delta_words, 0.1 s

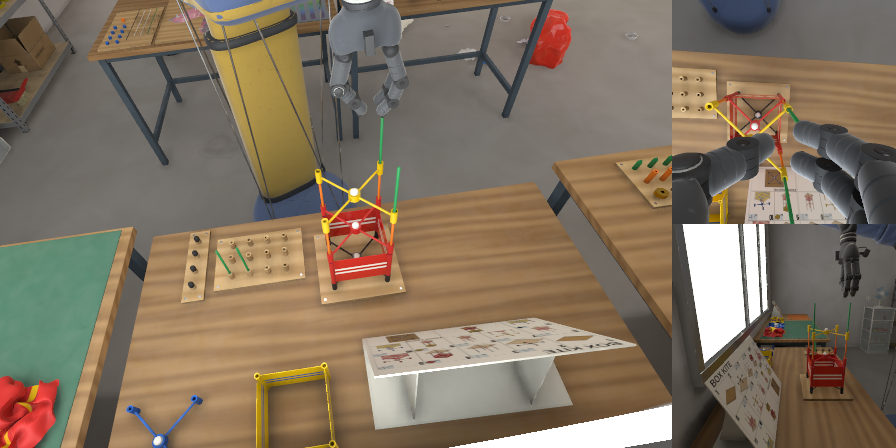R 38 402 576, 9 99 6, 99 -9 12, 14, tips 0 -20 177, 15 17 178, -15 17 178. Base. Camera 869, -5 80 60, 100 7 0

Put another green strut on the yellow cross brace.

R left 50 down 24 near 16 tipaway 0 close 1t500501500i500500500m500500500 B500500500
